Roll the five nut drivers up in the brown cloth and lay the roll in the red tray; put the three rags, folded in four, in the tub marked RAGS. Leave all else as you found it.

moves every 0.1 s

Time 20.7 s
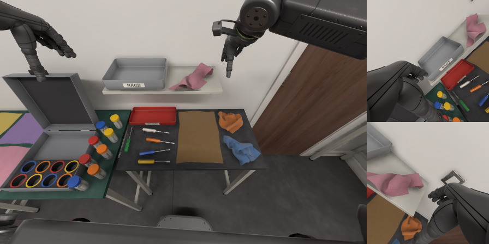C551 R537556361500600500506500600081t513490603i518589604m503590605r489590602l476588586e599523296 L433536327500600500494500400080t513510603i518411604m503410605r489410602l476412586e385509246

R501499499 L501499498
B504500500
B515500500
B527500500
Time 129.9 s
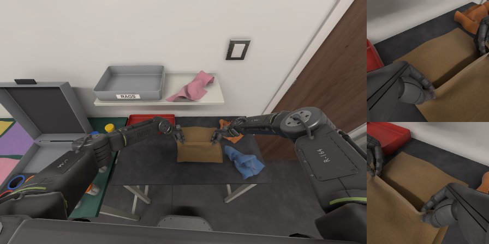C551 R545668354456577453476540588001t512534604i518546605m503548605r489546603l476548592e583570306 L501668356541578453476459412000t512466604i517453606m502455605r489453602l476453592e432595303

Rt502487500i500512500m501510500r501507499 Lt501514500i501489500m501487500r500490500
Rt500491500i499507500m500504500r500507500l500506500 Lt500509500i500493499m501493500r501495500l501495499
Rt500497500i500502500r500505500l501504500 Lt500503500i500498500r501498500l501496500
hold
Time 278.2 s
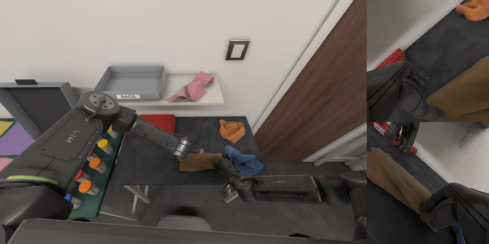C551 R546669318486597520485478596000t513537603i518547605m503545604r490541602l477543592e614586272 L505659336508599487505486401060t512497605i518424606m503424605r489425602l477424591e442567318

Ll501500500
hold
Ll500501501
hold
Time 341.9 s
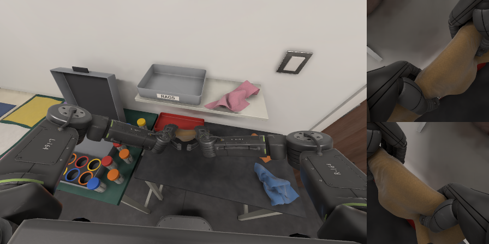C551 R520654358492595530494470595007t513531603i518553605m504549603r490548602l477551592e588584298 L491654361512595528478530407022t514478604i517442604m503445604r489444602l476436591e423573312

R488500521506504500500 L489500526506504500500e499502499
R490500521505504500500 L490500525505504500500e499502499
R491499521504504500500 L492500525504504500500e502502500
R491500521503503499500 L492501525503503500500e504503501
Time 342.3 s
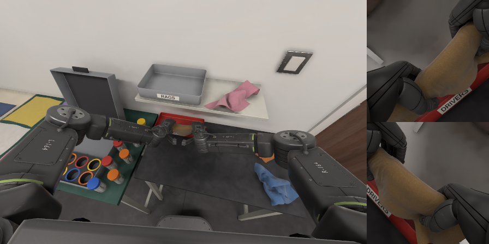C551 R516655367494593535498465594007t513531603i518553605m504548603r490548602l477551592e581586300 L487655370514594532474535410022t514478604i517442604m503445604r489444602l476436591e422573311

R492500521503503499500 L493501525503503499500e505504501
R492500521503503500500 L493500525503503500500
R492500521503503500500 L493500524503503500500
R493500521503503500500 L494500524503503500500
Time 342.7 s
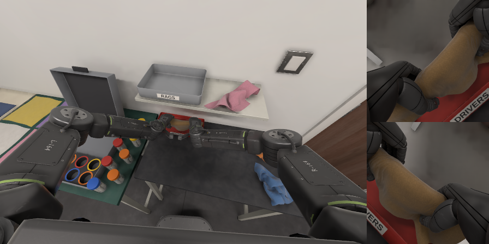C551 R513655375495592538502462592007t513531603i518553605m504548603r490548602l477551592e574587302 L485655380516592535471538412022t514478604i517442604m503445604r489444602l476436591e423574311

R494501521503503499500e475501505 L495500524503503500500
R495501520503503499500 L496501524503503500500
R496500520503503500500 L497501524503503500500
R497501520503503500500 L498501523503502499500
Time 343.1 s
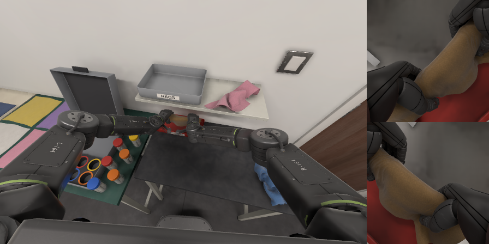C551 R512656382497591541504459591007t513531603i518553605m504548603r490548602l477551592e566588303 L483656388518591537468541414022t514478604i517442604m503445604r489444602l476436591e426578311

R497501520503503500500 L498500523503502499500
R498500518503503499500 L499501520503502500500
R499499512 L499501513
hold
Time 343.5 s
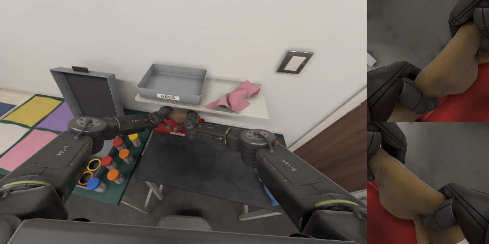C551 R511657389499590544507457590007t513531603i518553605m504548603r490548602l477551592e558589303 L482657396519590539466543417022t514478604i517442604m503445604r489444602l476436591e431583310

hold
L501498498500500500500
hold
hold
R501504501 L502503502
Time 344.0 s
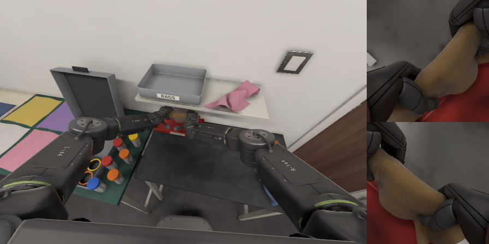C551 R511657390499590544507456590007t513531603i518553605m504548603r490548602l477551592e557590303 L483657396520590539466543417022t514478604i517442604m503445604r489444602l476436591e431584310

R502509503 L503508504e518513497
R503513504 L504511504e521518495
R503512503 L503512503e521520493
R502511501500500500500 L503512500e520520492
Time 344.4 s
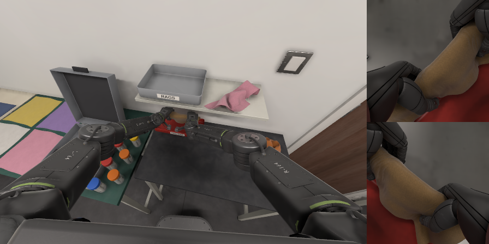C551 R512662392499590544507456590006t513532603i518553605m504548603r490548602l477551592e552592302 L483661399520590539466543417022t514478604i517442604m503445604r489444602l476436591e437589308

R501510499 L501512498500500501500e518518491
R500510496499500500500 L500510496499500501500
R499509495 L499510494
R499508493498500500500 L499509493498500501500
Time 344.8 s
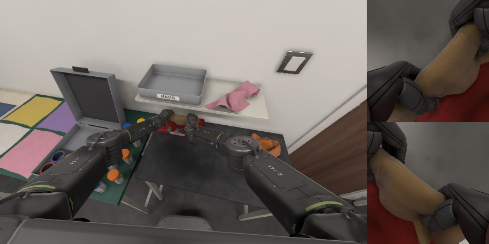C551 R511666391499590543507458590006t513532603i518553605m504548603r490548602l477551592e547594300 L483666398519591537465542416022t514478604i517442604m503445604r489444602l476436591e441595305

R499508493498500500500e492508493 L499508492
R499506492497500501500e495508495 L499506492498500501500
R499506492497500501500e496506495 L500505492497500501500
R499504492497500501500 L500503492497500501500
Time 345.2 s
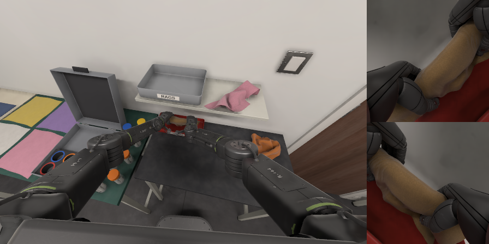C551 R511669389498592540508461592006t513532603i518553605m504548603r490548602l477551592e546596298 L483669396519592535465539415022t514478604i517442604m503445604r489444602l476436591e442596304

R499504492497500501500 L499503492496500501500
R499503492496500501500 L499502491496500501500
R499502492496500501500 L499502492496500501500
R499500494 L499501493
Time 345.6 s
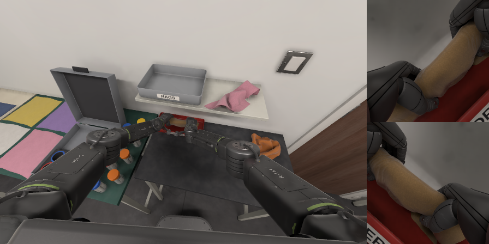C551 R510671387497594535508465593006t513532603i518553605m504548603r490548602l477551592e547597298 L482671394518594530465535413021t514477603i517442604m503445604r489444602l476436591e440593306

Rt502516494 Lt501482495
L500500497499500501500
hold
Ri499489497
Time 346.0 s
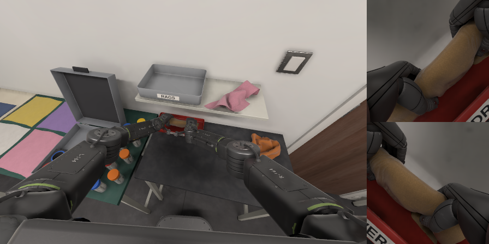C551 R510671387497594535508466594006t513532603i518553605m504548603r490548602l477551592e548597298 L482671394518594529464534413021t514477603i517442604m503445604r489444602l476435591e440592307

Lr500502500
R500499499499500500500t501509497i499493498m499502501r500503500l500502500 L500499498t500488497i501507499m501500500r500501500
R500498499498500500500t500500499i500497500m499504502r500505500l500504500 L500498498499499501500t499499500i501500500m500495501r500496500l501501500
R500497499497500500500t500487501i500507500m500511502r500512500l500509500 L500498498498499501500t499506501i501496501m500493501r500494500l501500500
R501497499497500501500t500492501i500502500m500505501r500505500l500505500 L500498498497500501500t499508501i500496501m500493501r500493500
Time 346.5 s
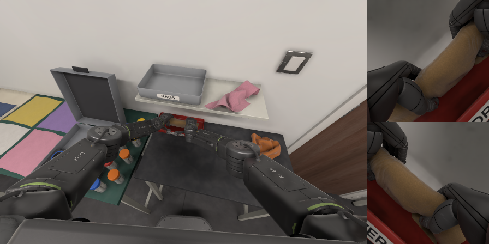C551 R510671386497595532508468594013t513528603i517554605m503553605r490553602l477555592e547596298 L482671394517594528465533412025t514478603i518440605m503441605r489441602l477435591e441591308

R501496498497500501500t500487501i500507500m500508500r500508500l500508500 L501497497496500501500t498512502i500493501m500493501r500493500l500497500
R501496498496500501500t500492501i500503500m500502500r500502500l500503500 L501497497495500501500t498511501i500496500m500497500r500497500l500499501
R501496498495500501500t500487500i500509500m500507500r500508500l500507500 L501497497495500501500t498516501i500492500m500494500r500494500l500496500
R501497499495500501500t500496500i500502500m500502500r500502500l500502500 L500498498495500501500t498511500i500499500m500499500r500499500l500499500
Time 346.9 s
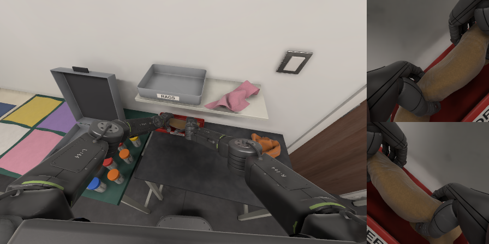C551 R510670386496596528509473596032t513516604i517561605m503560605r490560603l477562592e549595299 L482670393516596523464527411039t513486604i518433605m503434605r489433602l477432592e442587310

R500498499495500501500t500495500i500506500m500507500r500507500l500507500 L500497498496500501500t499516499i500496500m500494500r500494500l500494500
R500498498496500501500t500501500i500502500m500504500r500503499l500503500 L500497498496500501500t499511499i500499500m500498500r500498500l500497500
R500497498497500501500t500495500i500507500m500508500r500508499l500508500 L500497498497500501500t499515499i500494500m500493500r500493500l500496500
R501497498498500500500t500499500i500502500m500502500r500503500l500504500 L500497498498500501500
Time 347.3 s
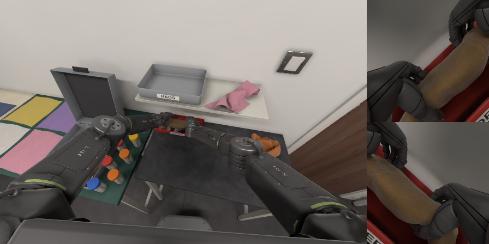C551 R510670386494597523509478597042t513512604i517567605m503566605r490566602l477568592e549594300 L482670393515597518464522409058t512499604i518429606m503429605r489429603l477427592e443585312

R501497498t500494500i500506500m500507500r500507500l500507500 L501496498499500501500t500512498i500491500m500491500r500491500l500494498
R501497498499500500500t500498500i500502500m500502500r500502500l500501500 L501496498t501506499i500495500m500495500r500495500
R501496498t500493500i500507500m500507500r500507500l500504499 L501496498t501501501i500492500m500492500r500492500l500492497
R501496498t500498500i500502500m500502500r500502500l500501500 L500496498t501500501i500493500m500491500r500491500l500493497
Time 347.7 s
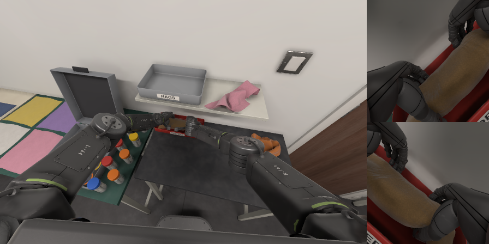C551 R510669386494598521509479597051t513508604i517571605m503571605r490572602l477573592e550594300 L482669393514598517464521409075t512510603i518421606m503422605r489421603l477422590e443583313

R501495498t500494500i500506500m500506500r500506500l500506498 L500495498t500499501i500493499l500494498
R501495499t500498500i500502500m500502500r500502500l500501500 L500494498t500502500i500494499m500493500r500493499l499495497
R501493499501500500500t500493500i500507500m500507500r500507500l500505498 L501492498
R501492498502500500500t500489500i500509500m500511500r500509500l500509496 L501491497502500499500
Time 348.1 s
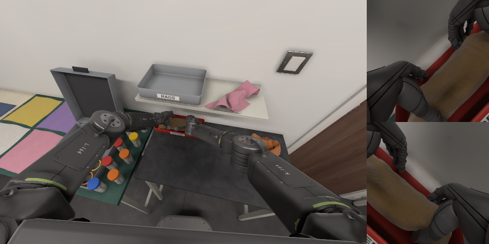C551 R510668386494598521509479597061t513503604i518576606m503576605r489577602l477577591e551594301 L482668393514598517464521409080t512509604i518413605m503412605r489411602l477414587e443581313

R500489497504500499500t500488499i500509500m500513500r500512500l500508496 L500489497503500499500l500499500
R500487496505500499500i500508499r500509500l500507496 L500487497505500499500e486495500
R500485496506500499500t500496499 L499485496506500499500
R499484495507500499500 L500482495507500498500
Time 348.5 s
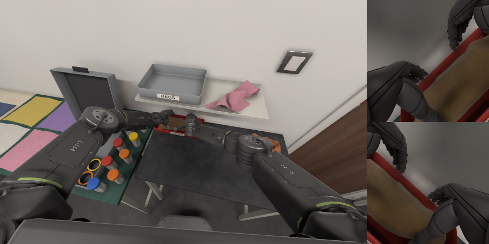C551 R510663385496596527509474596081t513490603i518588605m503589605r489590602l477587586e556593301 L481664392515596522464526410080t512511603i518411604m503411605r489410602l476412586e438578314

R499483493508500498500 L499481493508500498500
R499482490508500498500 L499481490508500498500e476496495
R499483485508500499500 L498482485507500498500e475495495
R500484480506500499500t500502501i500499501m500498500r500498500 L498483480506500498500t500498501i500502501m500502500r500502500l500501501
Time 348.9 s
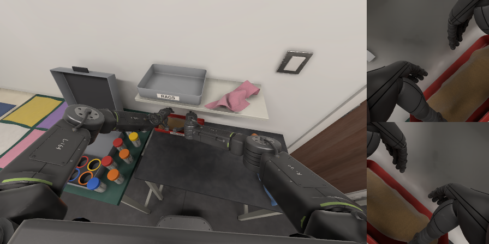C551 R509657383498593536508464593081t512489603i518589604m503590605r489590602l477588585e562594300 L481657390517593531465535413080t512511603i518411604m503411605r489410602l476412586e429575313

R501487473t500504501i500499500m500499500l500499501e521499497 L497486474
R502488467t500510502i500496501m500497500r500495500l500497502e524499496 L495488469t500495502i500501501m500502500r500503500
R505490461t500503501m500496500l500498501e527500493 L493491464499501500500t500497501i500503501m500503500r500503500l500502501e473491491
R509492456498500500500t500505501m500499500r500495500l500495503e530502490 L491492461498501501500i500503501r500506500l500503502e471493489
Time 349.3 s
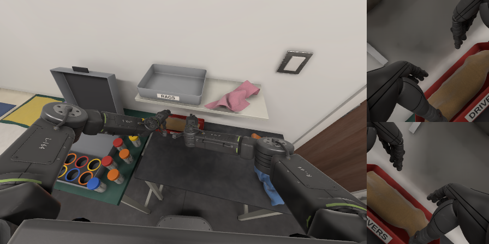C551 R510653372498592539508461592076t513496605i517583606m503587605r489586602l477586587e571594299 L479653380518592534466539414080t513507604i518414605m503413605r489413602l477415587e419570311

R513494453496500501500t500511501i500498500m500498500e532501488 L489493460496500501500t500492502i500506501m500504500e471493487
R516495452495500501500t500503500i500501499m500496500r500496500l499500500e533500487 L487494461495500501500t500495500i500503500m500504500r500505500l500503502e471495485
R519496453494500501500t500501499i500502499r500496500l500497501e532499486 L485495464494500501500m500505500r500504500l500503501e474494485
R520497456494500501500t500498499i500501498m500495500r500496500l500496502e531498486 L485497467494501501500i500502499m500505500r500506500l500504502e478492487
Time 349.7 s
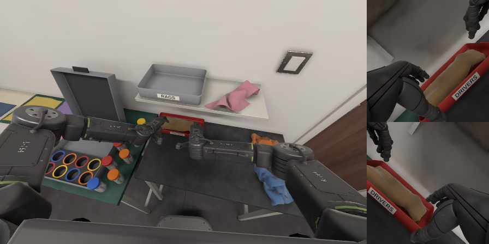C551 R514651358497593536509465593067t513502606i517579607m503584605r489582602l477583588e583594294 L475651368517594531465535413070t513501606i518419606m503417605r489419602l477418589e409568306

R519498463495500501500t500501499i500497498m500495500r500496500l500495502 L486498472495501501500t500498500m500505500l500503501
R516500470496500501500t500502500m500495500r500497500 L489500477496500501500t500496500i500504500m500505500
R511500481i500499499m500496500 L493500486t500498500i500501500m500501500
Rt500504500m500499500r500499500 Lt500492501i500504501m500501500
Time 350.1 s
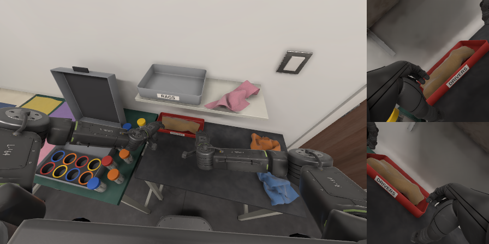C551 R520650345496595531509470595062t513502605i517576605m503578605r490577602l477577591e591594290 L471650358516595526465530411063t513499605i518422605m503423605r489424602l477423591e403566302

Rt500510500i500497501m500498500 Lt500500499i500501500m500501500
Rt500501500i500498500m500499500 L500500499t500496500i500502500
R500500499t500497500i500499500 Lt500490500i500505500m500504500
Lt500499500i500499500m500501500
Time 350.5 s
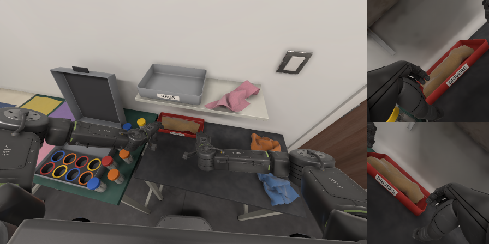C551 R521650344496595530509471595057t513506605i517574605m503576605r490577602l477577591e592594289 L470650358516596525465529411056t513494605i518425606m503425605r489424602l477423591e403566302

Lt500504500i500499500l500501501
L501499498m500498500
R501500498
Ll500499500
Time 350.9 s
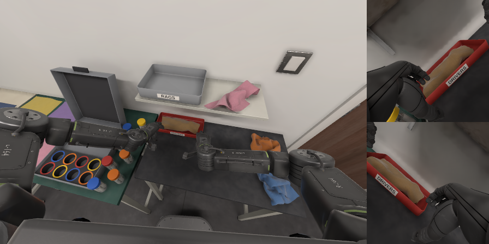C551 R521650344496595530509471595060t513503605i517575605m503576605r490577602l477577591e592594290 L470650357516596525465529411060t513497605i518424606m503424605r489424602l477424591e403566302

hold
hold
B499500499
B491499489
B476499472
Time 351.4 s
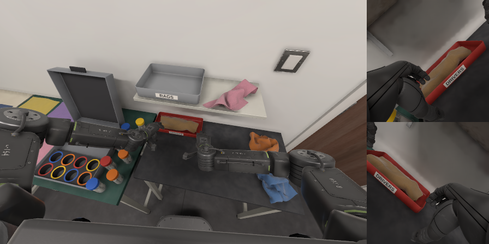C551 R521651343496596529509471595060t513503605i517575605m503576605r490577602l477577591e592594290 L470651356516596524465529411060t513497605i518424606m503424605r489424602l477423591e403566300

B464499457
B460499452
B464498459
B477498474
